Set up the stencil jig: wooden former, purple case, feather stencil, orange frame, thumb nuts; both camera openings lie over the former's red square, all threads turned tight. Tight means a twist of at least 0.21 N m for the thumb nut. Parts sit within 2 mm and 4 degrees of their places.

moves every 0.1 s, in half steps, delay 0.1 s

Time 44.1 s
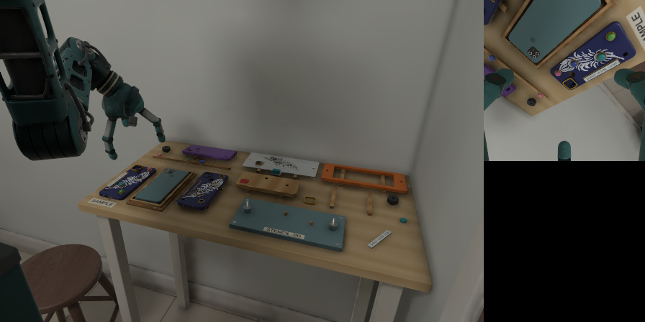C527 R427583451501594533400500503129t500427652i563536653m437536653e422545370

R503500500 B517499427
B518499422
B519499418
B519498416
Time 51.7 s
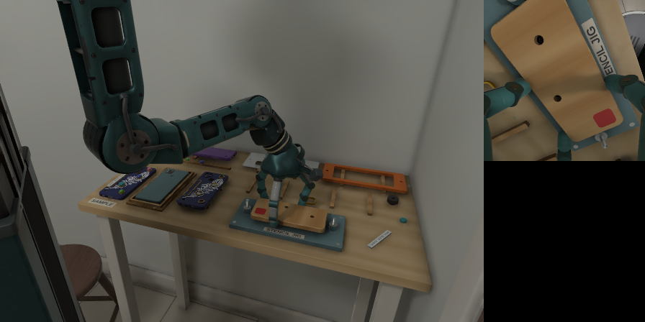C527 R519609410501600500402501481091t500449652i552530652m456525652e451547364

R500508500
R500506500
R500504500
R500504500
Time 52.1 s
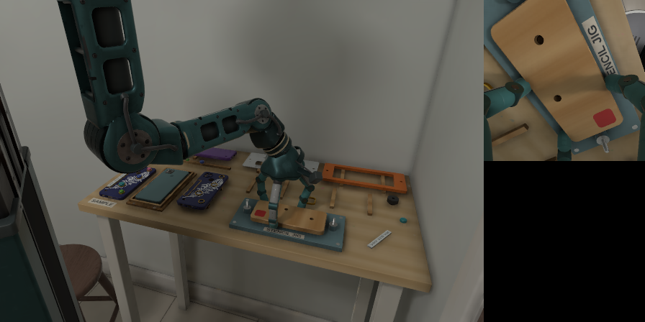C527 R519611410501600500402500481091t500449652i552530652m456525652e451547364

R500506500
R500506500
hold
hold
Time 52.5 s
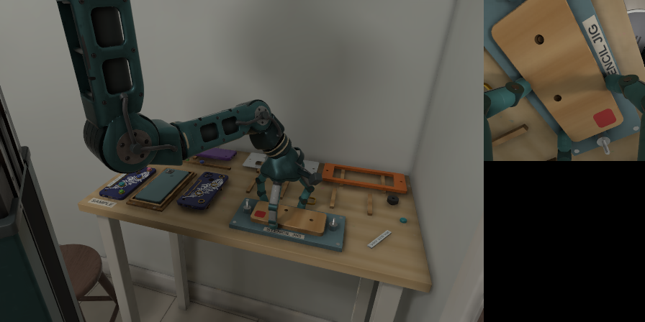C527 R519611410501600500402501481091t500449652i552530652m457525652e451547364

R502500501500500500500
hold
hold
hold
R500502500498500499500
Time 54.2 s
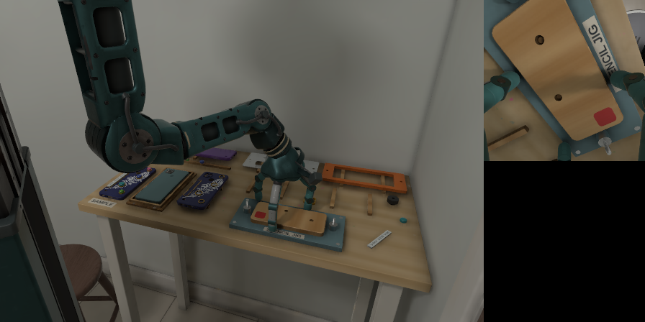C527 R519611410501600499402500482124t500433652i560535652m435537651e452547364

R484434535512490487500t500486500i512507499m491505500
R470436565521482478500i506504500m496502501
R458446588523476475500t500494500i502501501m501499502
R450458595524472478500
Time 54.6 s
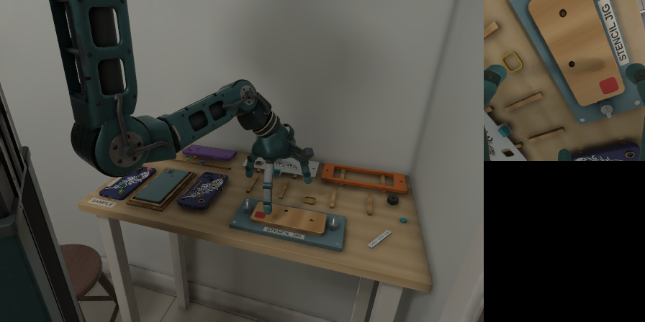C527 R516600417509599507403510476148t500418652i573542651m425543651e449546361

R444472600520468483500t500499500
R438480601517464487500
R434488600513462492500
R431492598508460496500
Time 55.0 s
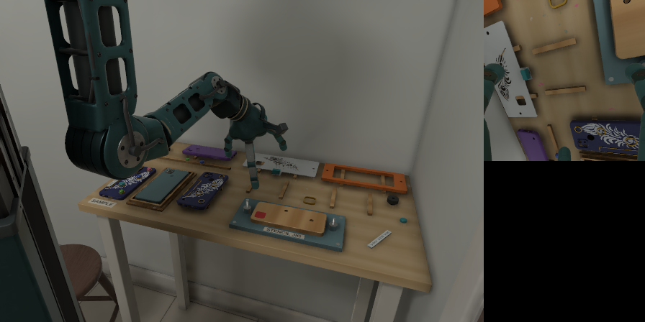C527 R503593440519595526415529456148t500416652i573542652m427542652e449546357

R429496597501460498500
R428500596496460499500
R426508595490460500500
R427514593482458501500
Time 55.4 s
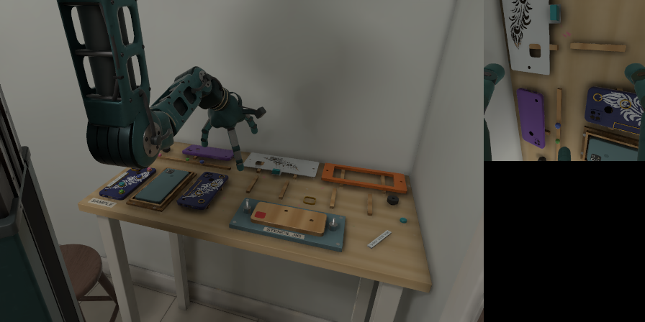C527 R490592457513594530429530437148t500416652i573542652m427542652e453547365

R431522591472460504500
R435530586465462507500
R438542578463464510500
R445550569463466510500
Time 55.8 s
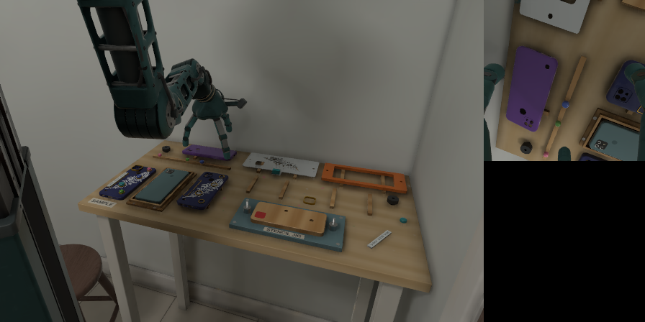C527 R474598477504599512452512413148t500416652i573542652m427542652e455544386

R459546549470474510500
R474536533481484509500
R488522513491492506500
hold
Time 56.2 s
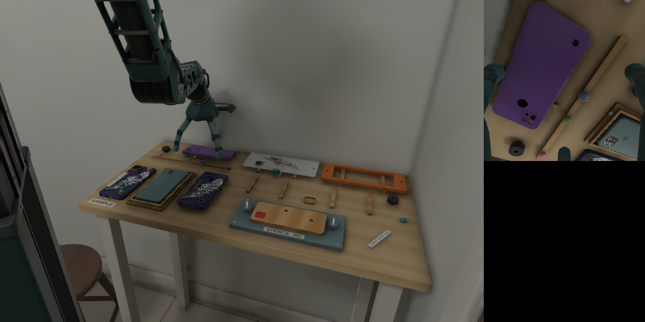C527 R466606486498600493466493406148t500416652i573542652m427542652e456535408

hold
hold
hold
R500504503
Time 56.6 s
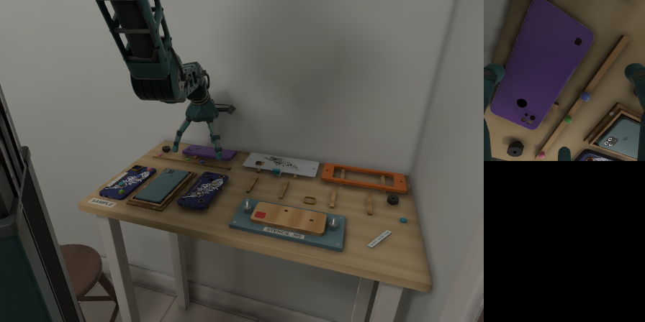C527 R465607486497600492468492406148t500416652i573542652m427542652e456534410

R504506505
R504508508
R504508508503500500500
R504510505
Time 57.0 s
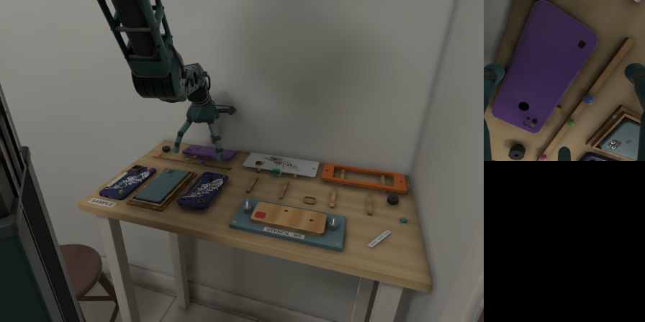C527 R466608487497600492467492406148t500416652i573542652m427542652e456533411

R502512501
R502510501
R499510502
R499510502
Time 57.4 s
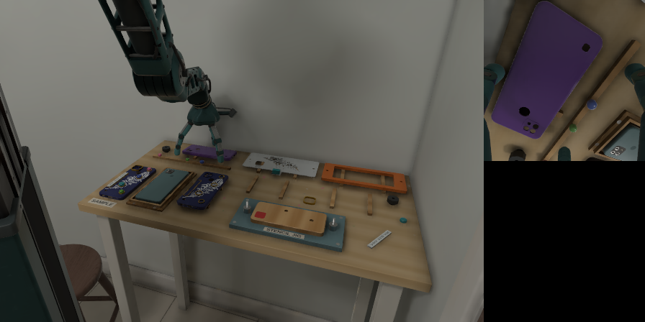C527 R466610488497600493467493406148t500416652i573542652m427542652e457532412

R500512500
R500510500
R501508498
R500504500t500501501i499499501m501499501
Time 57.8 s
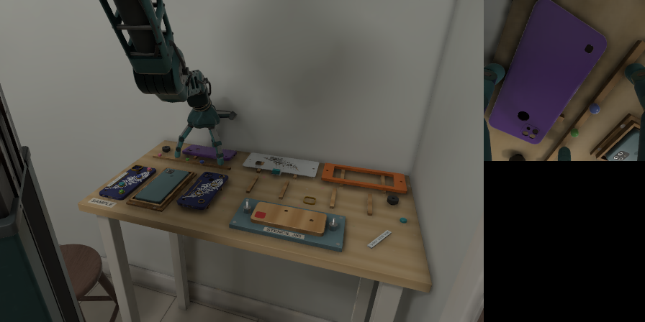C527 R466612488497600493467493406148t500416652i573542652m427542652e457532413

R502502501t500505502i494496503m506496503
Rt500504500i497498500m503498500
R500502503t500501500i498499501m502499501
R502502504t500497499i503502499m497502499
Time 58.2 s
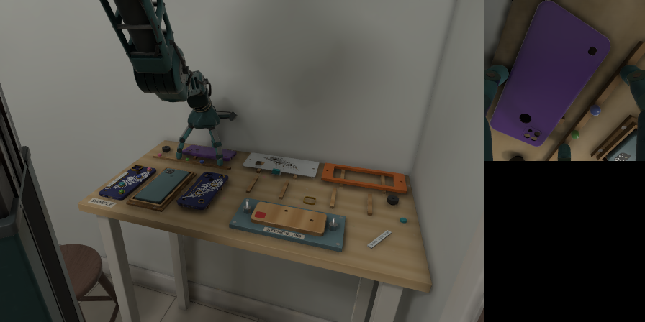C527 R466613488497600493467493406144t500420654i569540654m431540654e457531413

R502500504t500503499i498499499m502499499
Rt500504499i498499499m502499499
R500500503t500505500
Rt500504500i497498499m503498499
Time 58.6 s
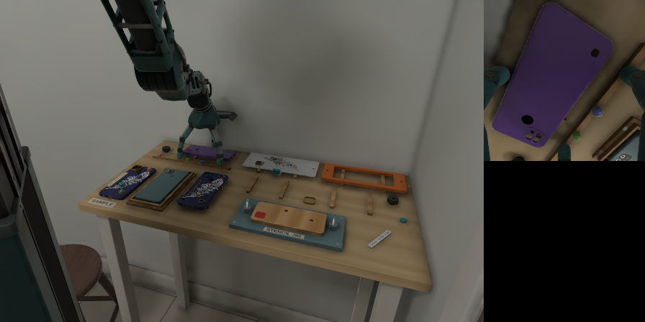C527 R467613489497600493467493406140t500422652i568539653m432539653e457531414

R500500503
R500502503501500498500i496498500m504498500
Rt500502500i496497500m504498500
R502502501503500500500t500502500i495497500m504497500
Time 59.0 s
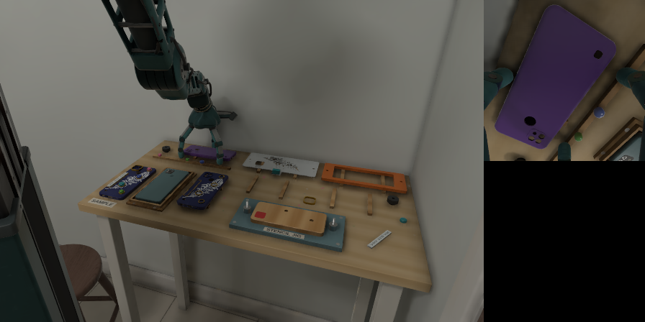C527 R467613490498600494467494406132t500426653i565537652m435537652e457530415

R502502501t500503500m504497500
R502502501t500503500i497498500m503498500
R500502503t500503500
Rt500499500i498499500
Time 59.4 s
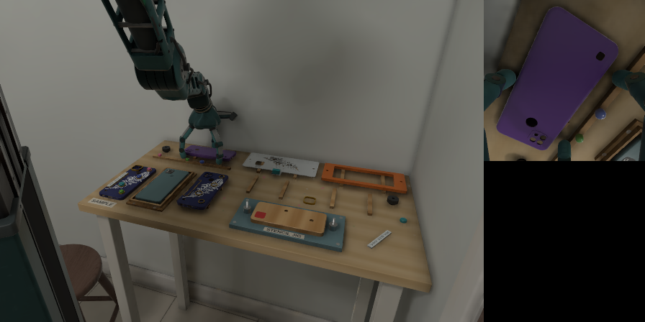C527 R467613490498600495467494406124t500429653i560535652m439535652e457530415

Rt500502501i493496501m507496501
Rt500507501i489493501m512493501
Rt500505501i492495501m508495501
R500500500501500498500t500506500i494496500m506496500
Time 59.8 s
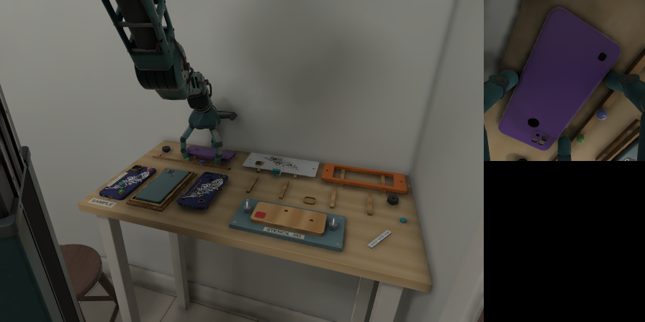C527 R467613490498600495467495406113t500431653i554531653m445532653e457530415

R502502501t500506500i495497500m505497500
Rt500506499i495497499
Rt500507499i494496499m506496499
Rt500509499i493496499m507496499
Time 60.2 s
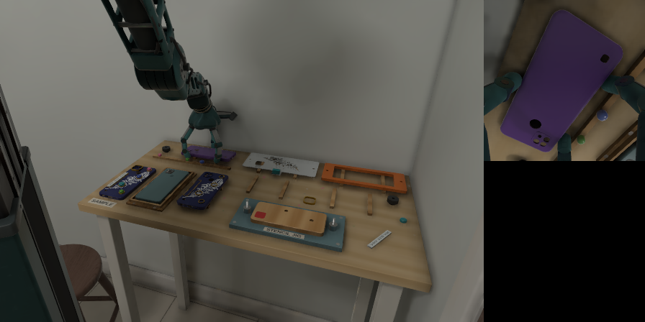C527 R467614490499600496467496406101t500436652i548528653m451528653e457530415

hold
Rm506497500
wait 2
R500494500
R500490500
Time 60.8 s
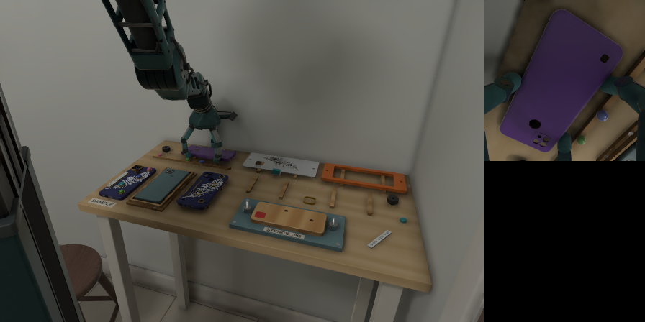C527 R467614490499600496467495406099t500436652i547527652m453527653e457530415

R500490500
R498488499
R500478497502502501500
R503466492503506500500
